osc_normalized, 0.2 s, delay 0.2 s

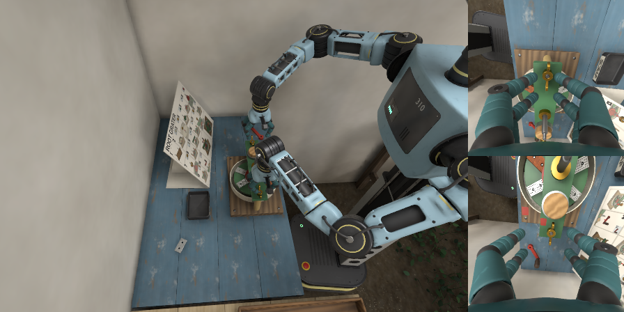R 494 -179 200, -1 0 -100, 97 24 -1, 61, tips 19 -39 131, 19 39 131, -19 39 131, -19 -39 131. L 474 56 168, 0 -4 -100, 99 17 -1, 24, tips 18 20 131, 19 -20 131, -19 -20 131, -19 20 131. Base. Camera 561 535 959, 2 -61 -79, -100 -6 2

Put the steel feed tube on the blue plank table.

[0.012, 0.054, -0.084, 0.001, 0.000, -0.026, -0.10, 0.000, 0.000, 0.000, 0.000, 0.000, 0.000, 0.000, 0.000, 0.000, 0.000, 0.000, 0.000, -0.004, 0.008, 0.001, 0.002, -0.007, 0.000, 0.57, 0.000, 0.000, 0.000, 0.000, 0.000, 0.000, 0.000, 0.000, 0.000, 0.000, 0.000, 0.000, 0.000, 0.000, 0.000]
